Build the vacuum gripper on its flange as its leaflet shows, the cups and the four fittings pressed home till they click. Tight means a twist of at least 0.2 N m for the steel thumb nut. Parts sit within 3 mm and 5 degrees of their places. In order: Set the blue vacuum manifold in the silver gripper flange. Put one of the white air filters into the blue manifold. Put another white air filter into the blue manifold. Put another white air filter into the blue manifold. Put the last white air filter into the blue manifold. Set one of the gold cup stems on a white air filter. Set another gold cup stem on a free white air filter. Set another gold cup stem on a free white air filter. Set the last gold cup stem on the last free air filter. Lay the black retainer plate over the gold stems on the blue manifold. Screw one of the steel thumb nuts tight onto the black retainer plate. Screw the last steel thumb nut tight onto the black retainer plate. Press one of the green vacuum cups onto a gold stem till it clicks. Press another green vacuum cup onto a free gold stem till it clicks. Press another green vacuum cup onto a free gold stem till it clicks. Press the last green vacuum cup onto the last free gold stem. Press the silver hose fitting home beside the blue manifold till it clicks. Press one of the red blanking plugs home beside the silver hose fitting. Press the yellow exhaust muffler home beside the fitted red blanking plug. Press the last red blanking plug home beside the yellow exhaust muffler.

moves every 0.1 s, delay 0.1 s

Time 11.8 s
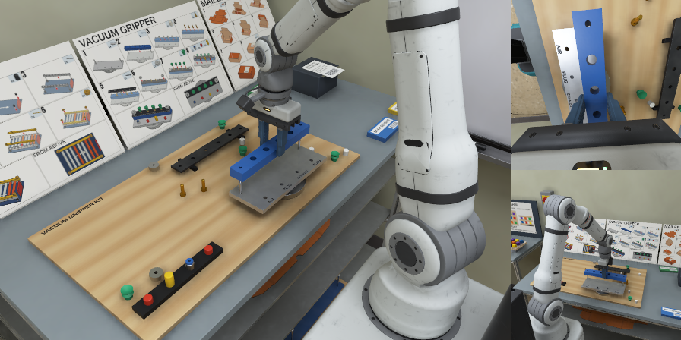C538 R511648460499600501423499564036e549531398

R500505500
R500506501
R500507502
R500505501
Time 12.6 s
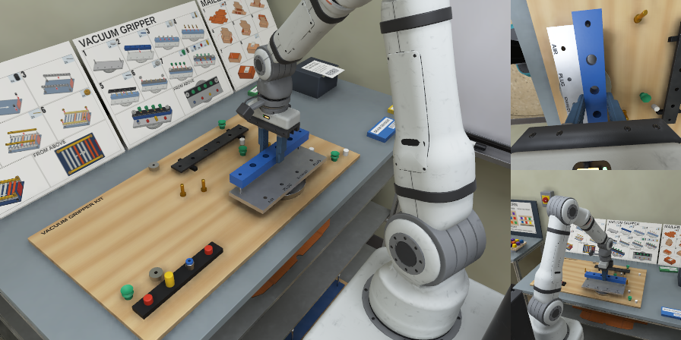C538 R510652461500600501423499564036e547533401

R501500500
hold
hold
R500498500
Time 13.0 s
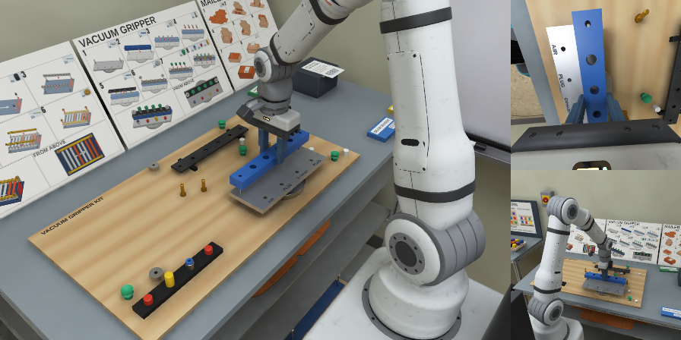C538 R511653460499600501423499564036e547533401

hold
hold
R500504500
R500509499
R500512499
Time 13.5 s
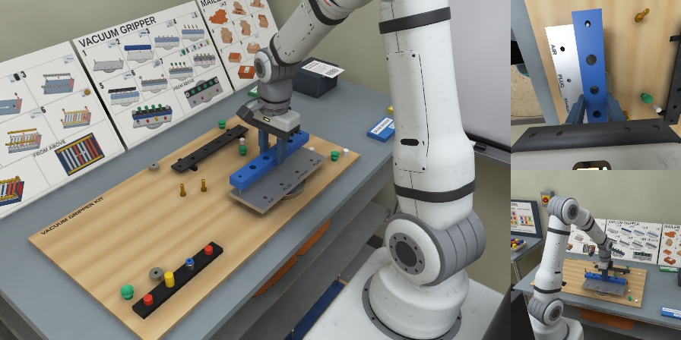C538 R510654460499600501423499564036e547533402

R500510500
R501507500
R501505500
hold
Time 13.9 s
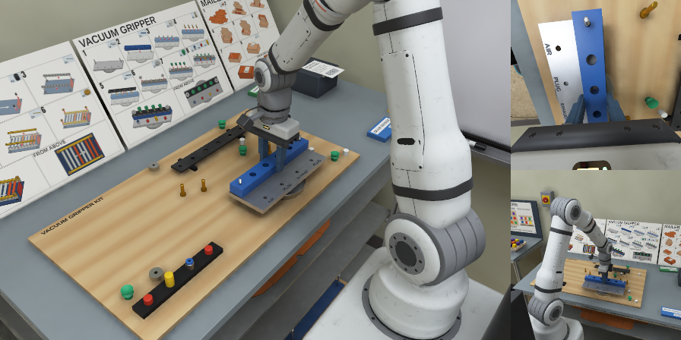C538 R510659460499600500423499564036e545534404

hold
hold
R500500500500500500512
hold
hold
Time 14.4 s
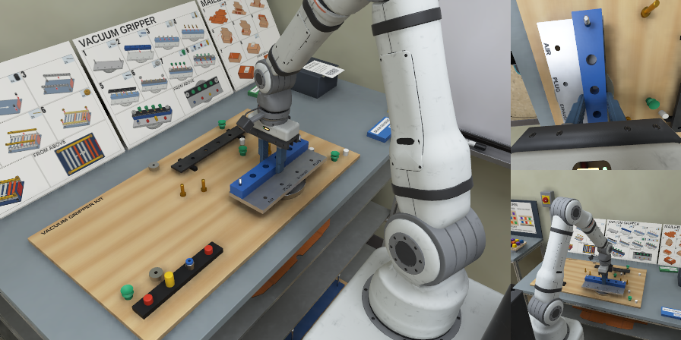C538 R511659460500600501423499564036e545535405

hold
hold
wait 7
R500492500
R501482501500500500480
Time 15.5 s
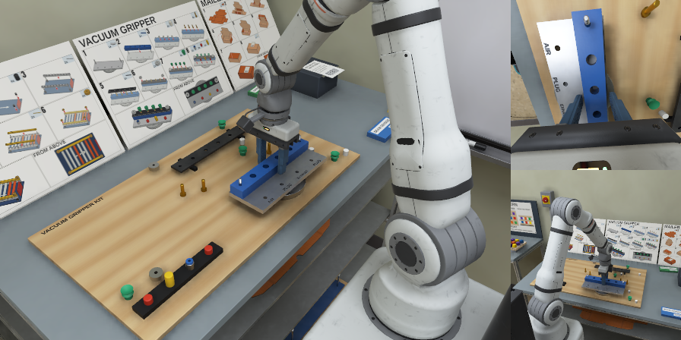C538 R511659460500600501423499564048e545535405

R505469504500498500500
R511463510500496500500
R520465520500494500500
R528474528500493500500
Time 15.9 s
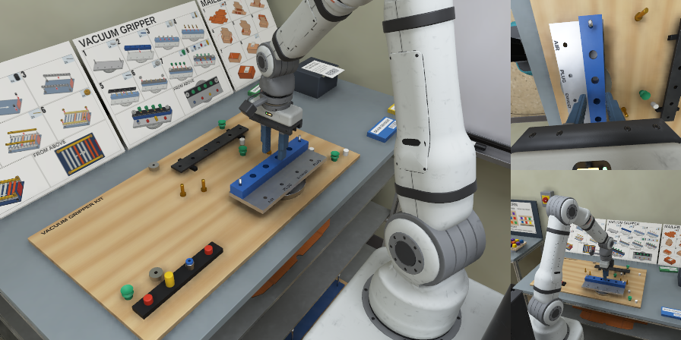C538 R512649462499600501422499562029e549532400

R533482534499492500500
R534486535500491500500
R534495535500491500500
R533506533500491499500
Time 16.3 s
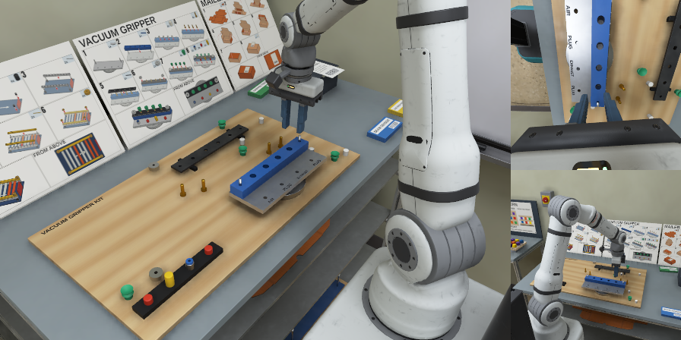C538 R525640474499600500415499553028e554532402

R528523528500491499500
R521536521500491500500
R512543511501492500500
R506541506501492500500
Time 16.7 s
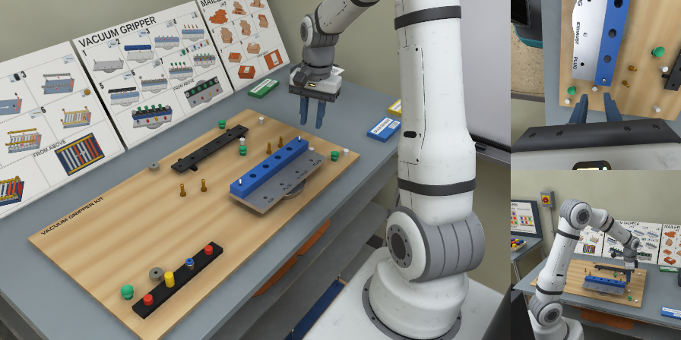C538 R536647486499600500409499542028e556536412

R502530501501493499500
R501519500500494500500
R500508500
R500503500
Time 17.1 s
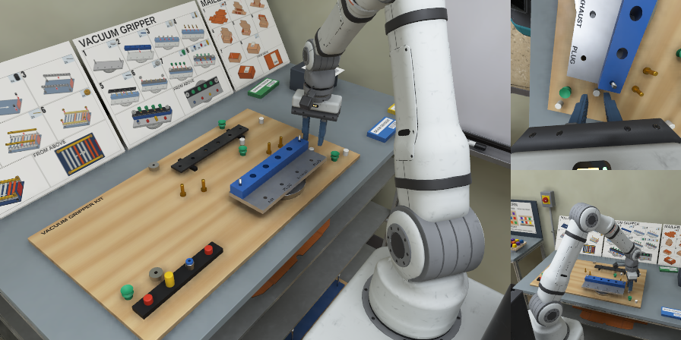C538 R538660487499600500405499533028e555540420

hold
hold
R499503500
R498507500
R499510500
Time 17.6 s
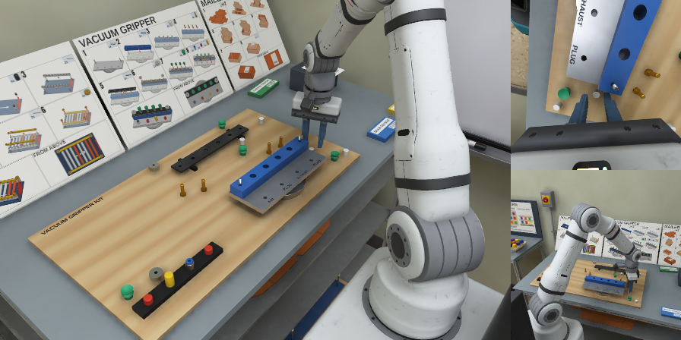C538 R538661487499600500405499532028e555541421

R500509500
R500506500
R500503500
R500501500
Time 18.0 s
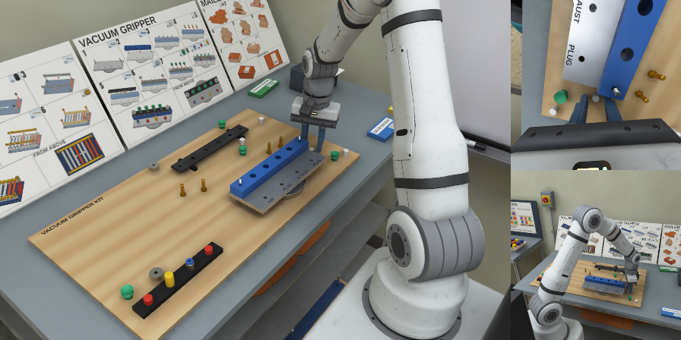C538 R537665487499600500405499532028e554542423

hold
R500500500500500500472
hold
hold
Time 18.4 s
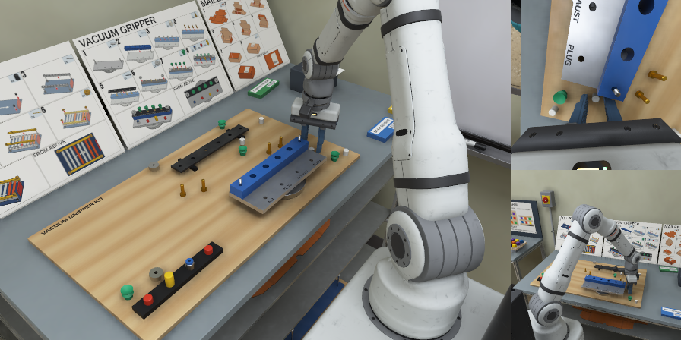C538 R537665487499600500405499532024e554542423

hold
hold
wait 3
R500490500500495500500
R500479500500490500500
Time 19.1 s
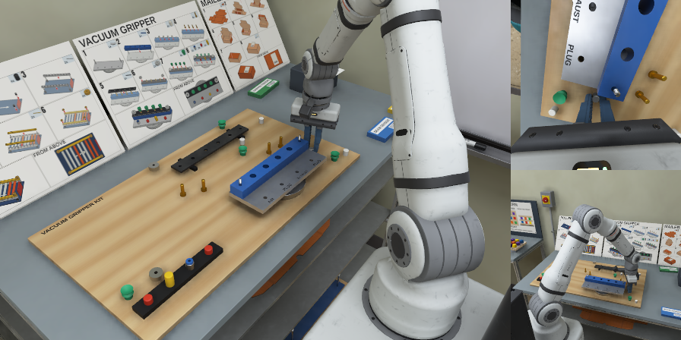C538 R537665488499600500405499532012e554542423

R500462500501484500500
R499451499500481500500
R497443498500479500500
R494444495500479499500
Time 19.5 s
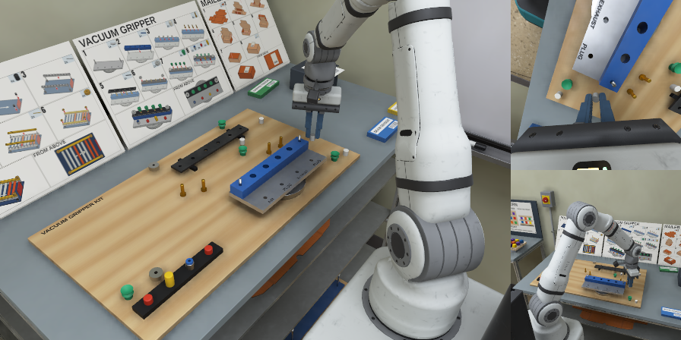C538 R537652487499600501401499513012e556537415

R487452489500480499500
R480466482500480500500
R475497478499479500500
R474527477499479500500
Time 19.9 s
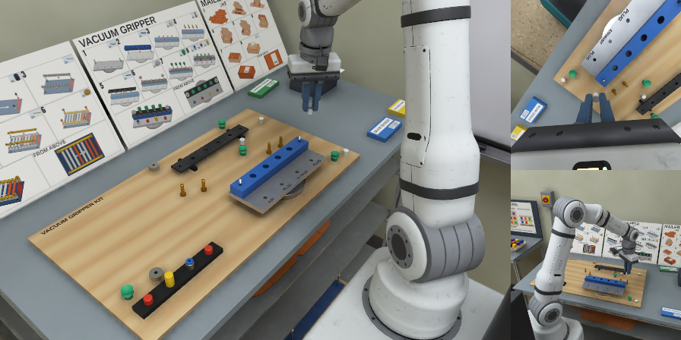C538 R532633483500600501401500484012e557532404

R476543479499479500500
R480541482500480501500
R488530488500483501500
R494520495501487500500
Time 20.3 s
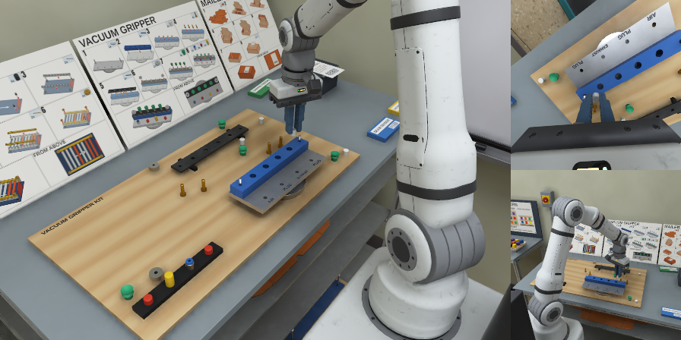C538 R523646475500600500410500456012e552533405

R498510499500492500500
hold
hold
R501499500
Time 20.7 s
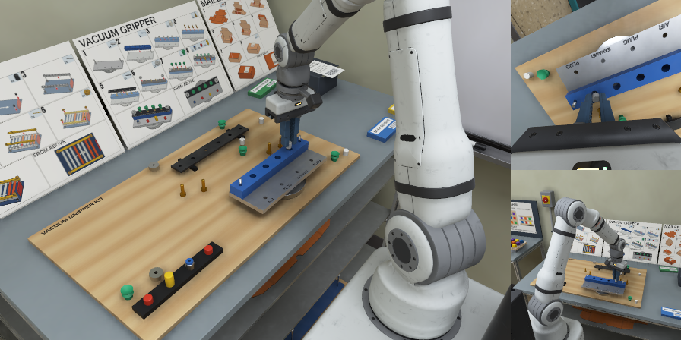C538 R521651473500600500416500445012e550534407

hold
hold
R501501500
R501503500501500500500
R501504500
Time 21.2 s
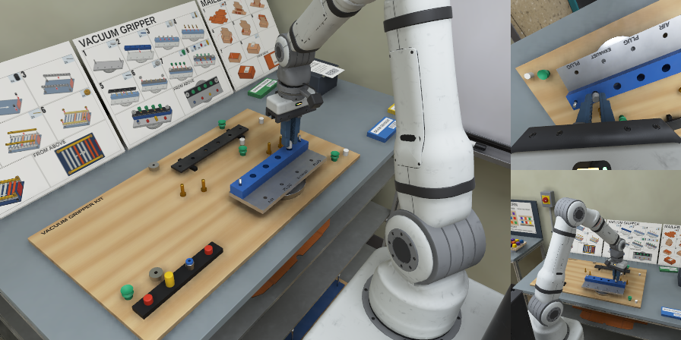C538 R521651473499600500416500445012e550534407

R501504500
R500504500
R500505500
R500505500
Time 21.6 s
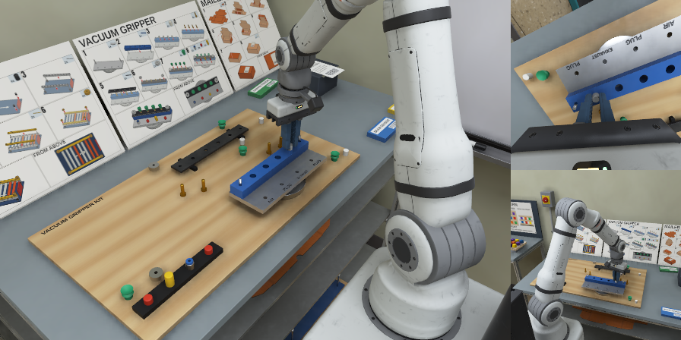C538 R522653474500600501416500445012e550535408

R500504500
hold
R500501500
hold
hold
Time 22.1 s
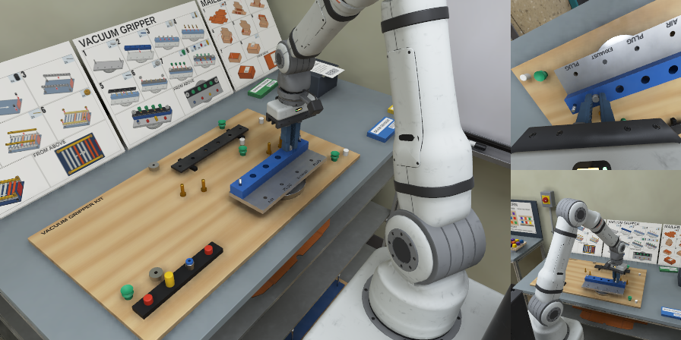C538 R522655474500600501416500445012e550535409

hold
R500500500500500500510
hold
hold
hold
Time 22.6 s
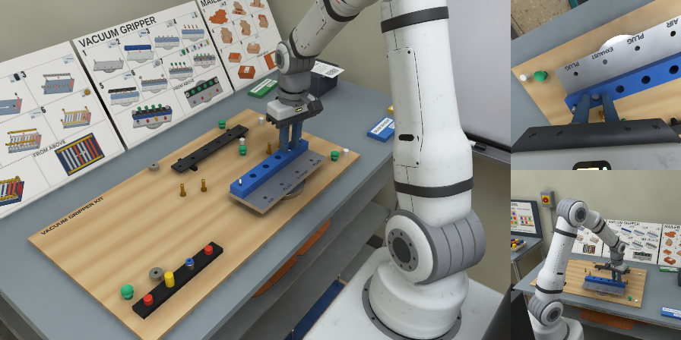C538 R522655474500600501416500445022e550535409

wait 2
R504495497500496500506
R510490494500491500500
R521486492500485500500
R531486494500482500500
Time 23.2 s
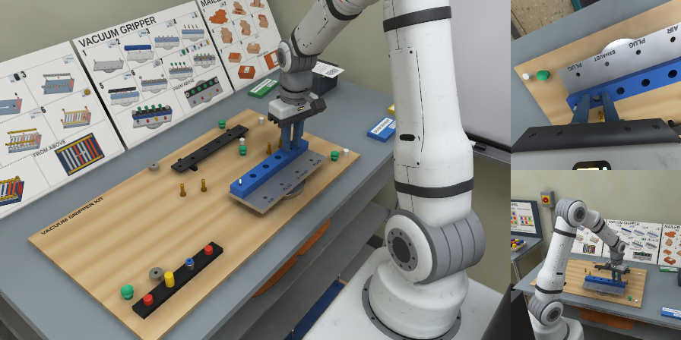C538 R523653473499600501419500441025e551534407

R538492501500481500500
R540499508500480500500
R539506516500480500500
R537510520500481499500
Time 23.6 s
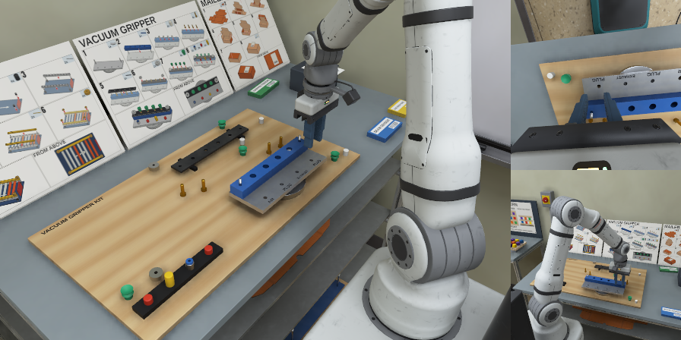C538 R537650472499600501438500422028e557532403

R535513522500481499500
R533515522500480499500
R531516521500480500500
R526516518500481500500
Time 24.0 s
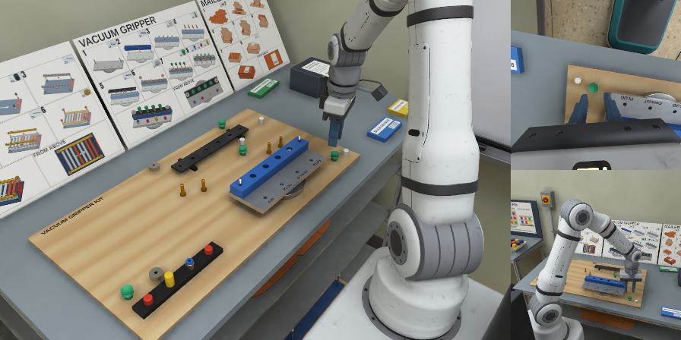C538 R551655481499600501461500408028e561535411

R517514512501484500500
R508511505501487499500
R502506501500492499500
hold
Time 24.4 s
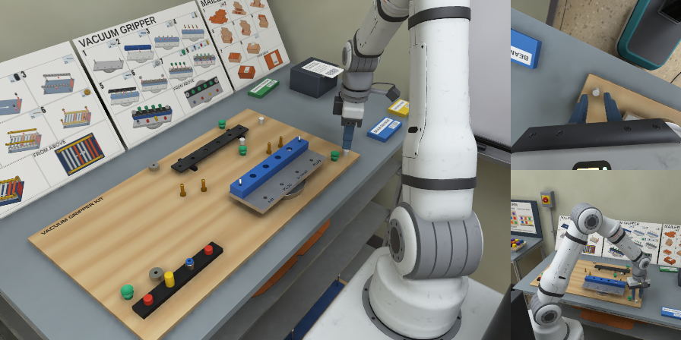C538 R559660486499600501483501401028e564538418

R500500500500500500500
hold
R500500500
R500502500
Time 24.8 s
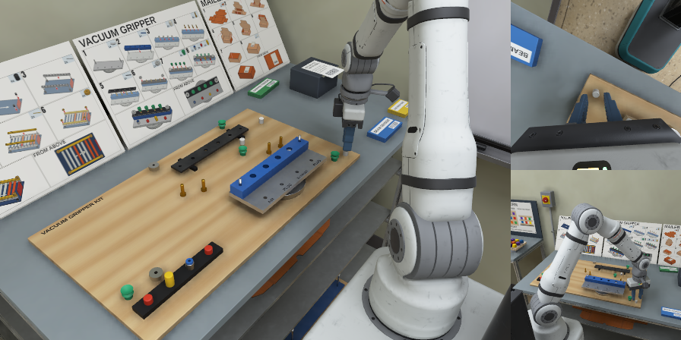C538 R559661486500600501486500401028e564538419

R500506500
R501508499
R501509500
R500508500
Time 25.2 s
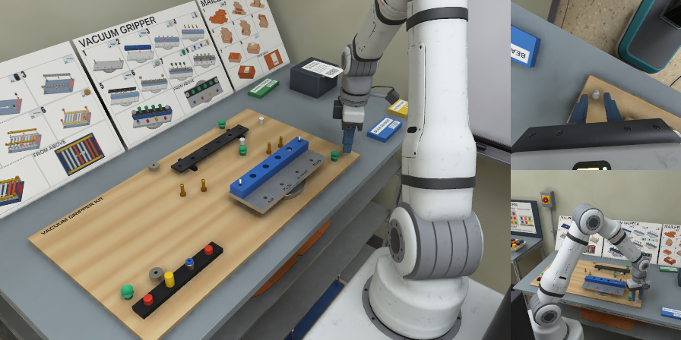C538 R559663486500600501486500401028e564539420

hold
R500503499
hold
R500500500500500500472
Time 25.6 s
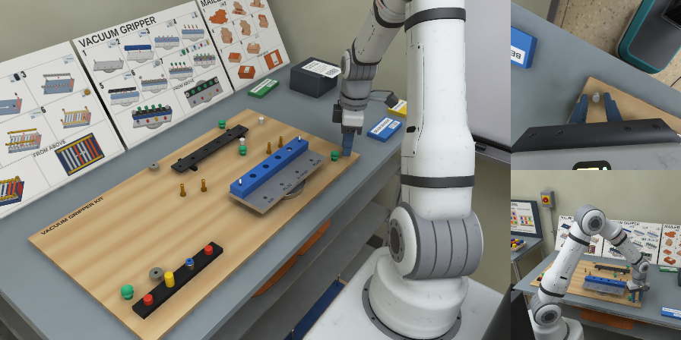C538 R559665486500600501486500401028e564540421

hold
hold
hold
hold
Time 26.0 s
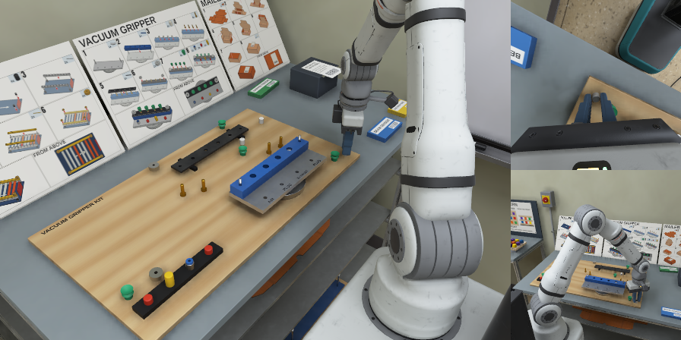C538 R559665486500600501486500401014e564540421

hold
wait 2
R500492500500503500500
R499481499500506500500
R496467498500508500500
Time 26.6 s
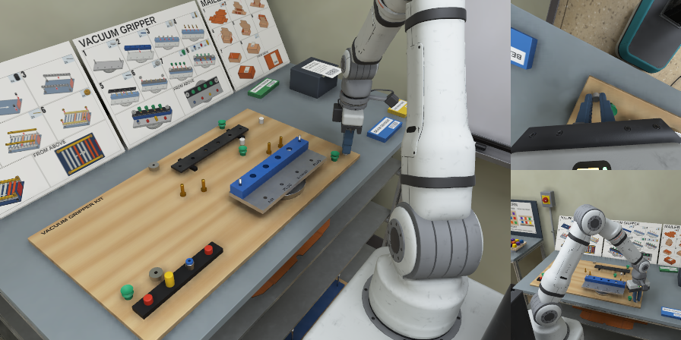C538 R559663486500600501483500401013e564540421

R492458496500509500500
R482456492500511500500
R473460487500511500500
R463473482500511500500
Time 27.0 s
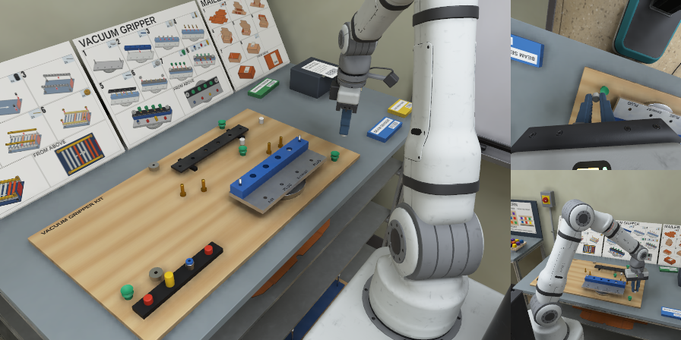C538 R554647483500600501470501405013e563534411

R457486479500511500500
R453498478499511500500
R452505478499510501500
R453510478500510501500
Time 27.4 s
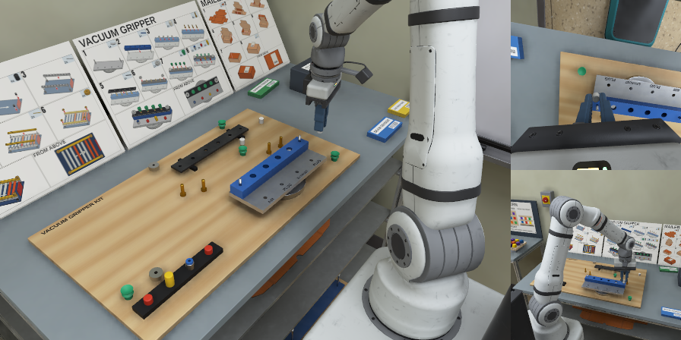C538 R537642475500600501456501410013e559531402

R454511478500511501500
R457512479500511500500
R463514483500511501500
R476514489500509501500
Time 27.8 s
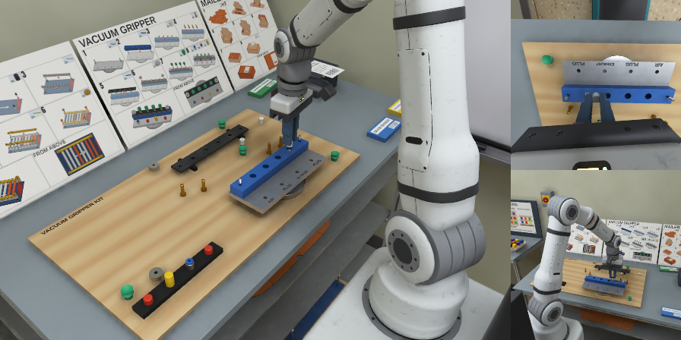C538 R519647467500600501443501418013e552531400

R488512494500507501500
R497507498
R499503500500502500500
hold
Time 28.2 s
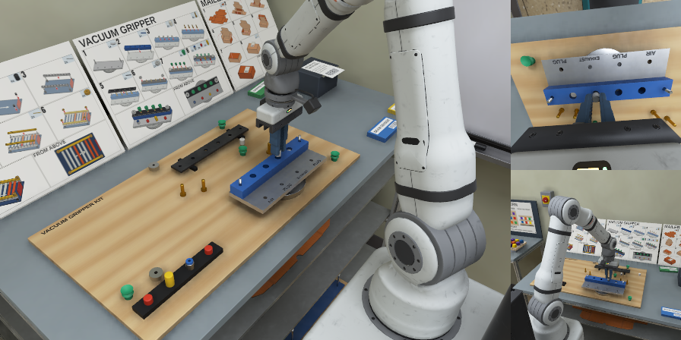C538 R514651465499600501436500423013e549533402

hold
hold
R501501500
R500503500
R500504500
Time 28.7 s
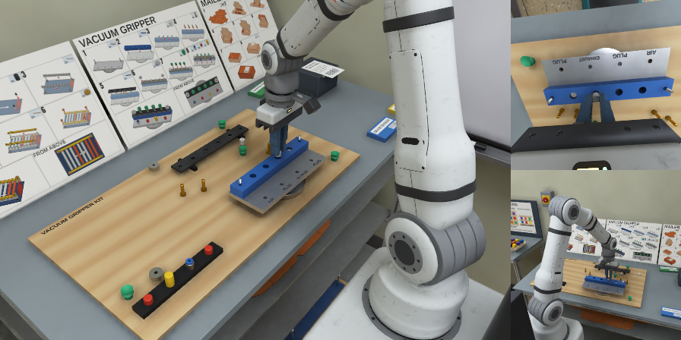C538 R514651465500600501436501423013e549533402

R500505500
R500505500
R500506500
R500505500
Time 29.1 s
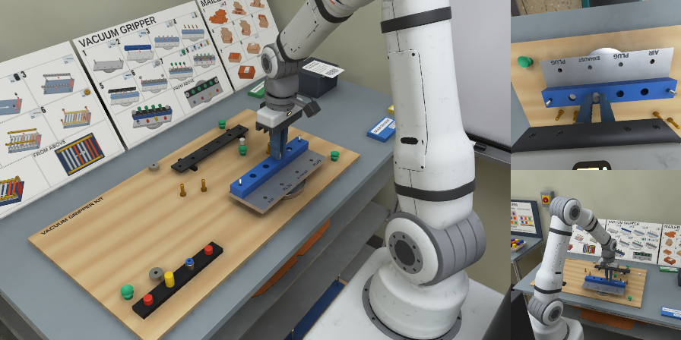C538 R514653465500600501436501423013e548533403

R500504500
hold
R500501500
hold
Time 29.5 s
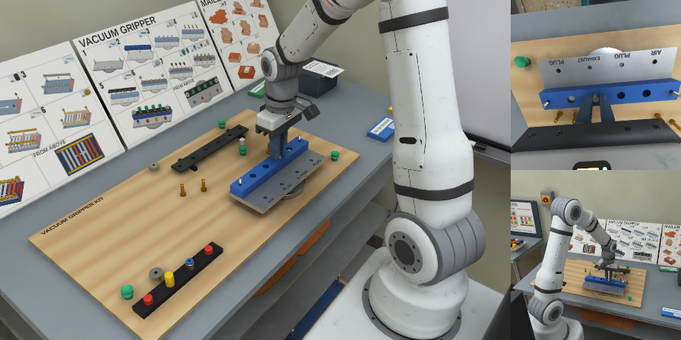C538 R514655465500600501436501423013e548534404

hold
R500500500500500500510
hold
hold
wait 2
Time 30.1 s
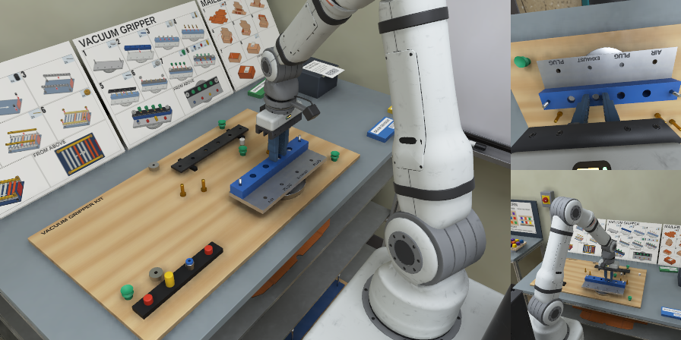C538 R514655465500600501436501423023e548534404

hold
R499494506500500500505
R498489515
R496490532
R494497547
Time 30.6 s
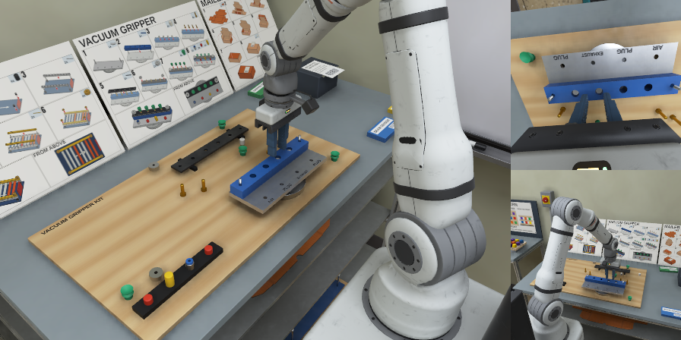C538 R514652469500600501436501423028e548534405

R492503557
R491506559
R491507558500500500500
R492508559
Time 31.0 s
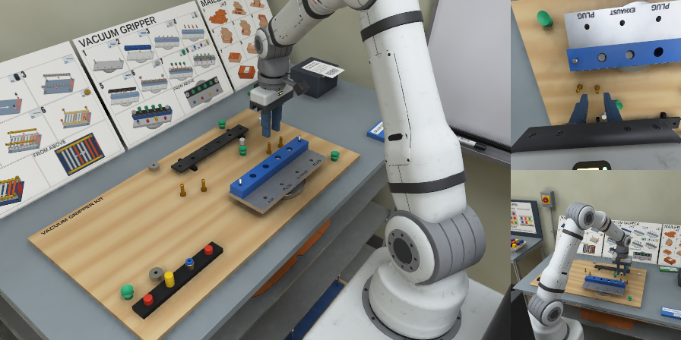C538 R511653491500600501436500423028e544542418

R492508559
R492508559
R492509554
R493510547
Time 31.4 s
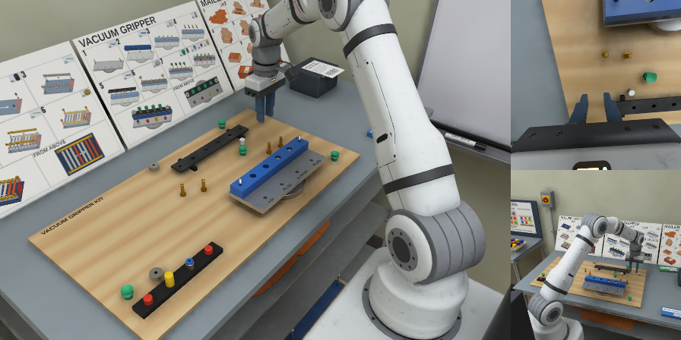C538 R507656514500600500436500423028e540556435

R496511532
R498511517
R499507505
hold
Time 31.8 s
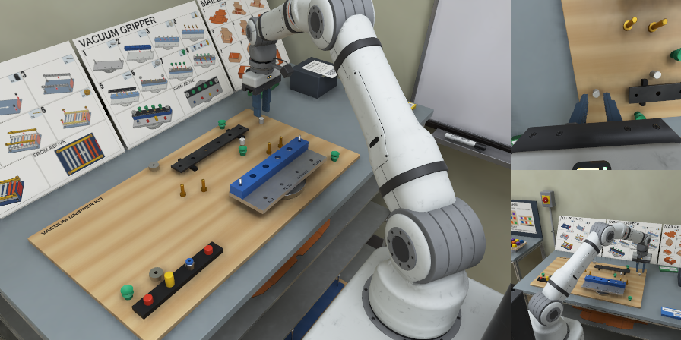C538 R506661526500600500436500423028e537568445

hold
hold
R500500500
R500502500
R500506499
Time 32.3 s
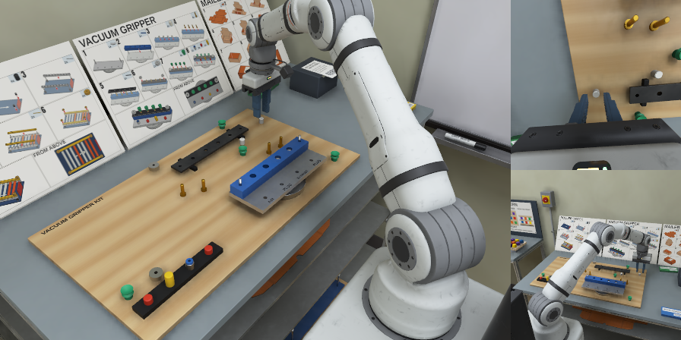C538 R506661526500600501436500423028e537568445

R500509499
R500509499
R501507500
R501505500
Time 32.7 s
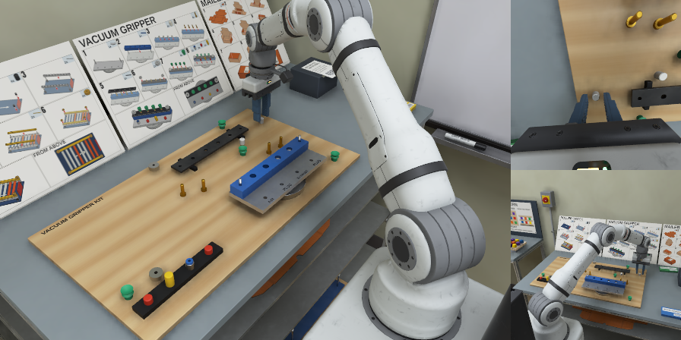C538 R506664526500600501436500423028e537569446

hold
hold
R500500500500500500472
hold
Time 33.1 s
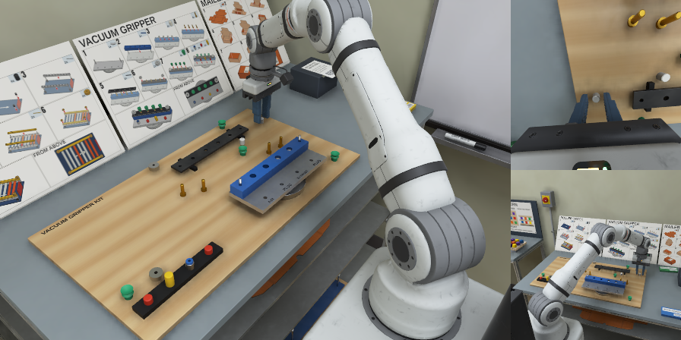C538 R506665526500600501436500423028e537570446

hold
hold
hold
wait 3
R500492495
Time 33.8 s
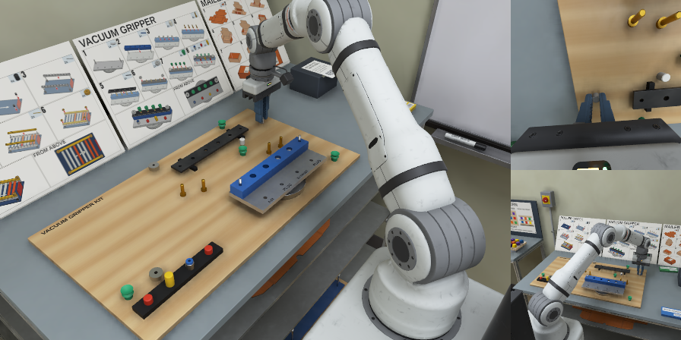C538 R506665526500600501436500423012e537570446

R500485488
R500481471
R501483456
R501484446
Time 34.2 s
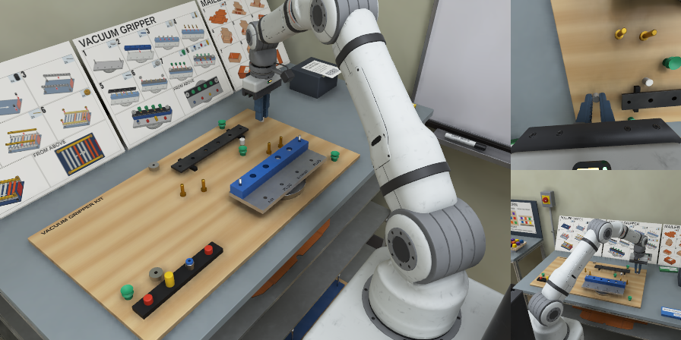C538 R506660518500600501436500423012e538564442

R502485443
R501487442
R501487442
R501487442
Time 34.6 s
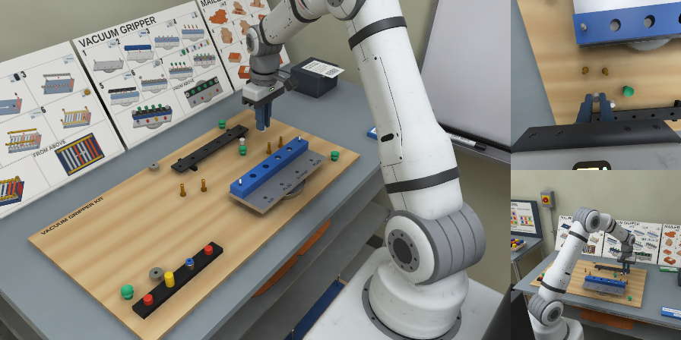C538 R506655496500600501436501423012e540548426

R502487443
R501487443
R501488443
R501493446
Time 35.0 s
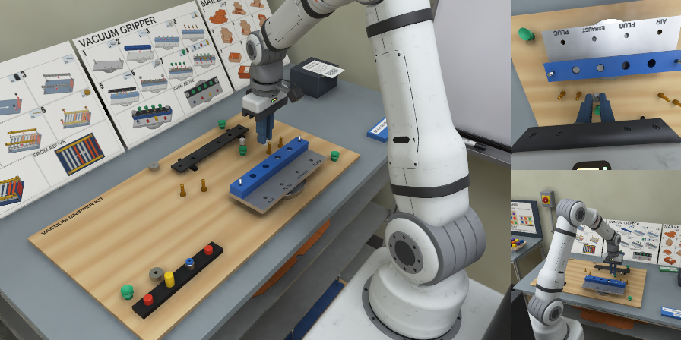C538 R507650472500600501436501423012e544537410

R501498453
R501506470
R500510486
R500509497
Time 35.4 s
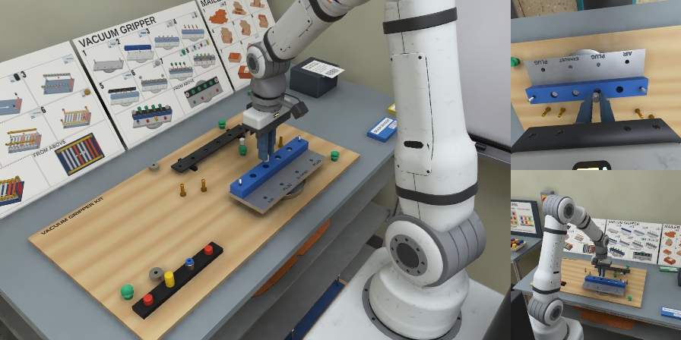C538 R507650456500600501436501423012e547531398

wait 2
R500499500
hold
R500500500
R500502500
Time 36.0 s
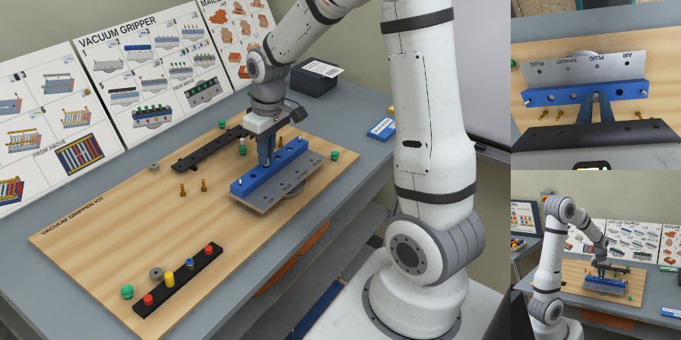C538 R507651456500600500436500423012e547532398

R500503499
R500504499
R500504500
R500505501
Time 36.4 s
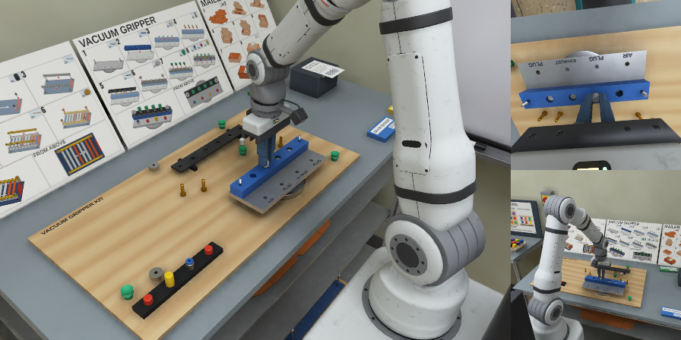C538 R507653456500600500436500423012e546532399

R500505500
R500504500
R500503500
hold
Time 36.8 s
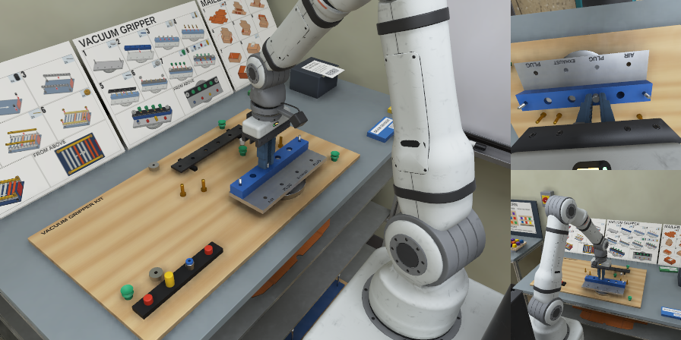C538 R507654456500600501436500423012e546533400

hold
hold
R500500500500500500510
hold
hold
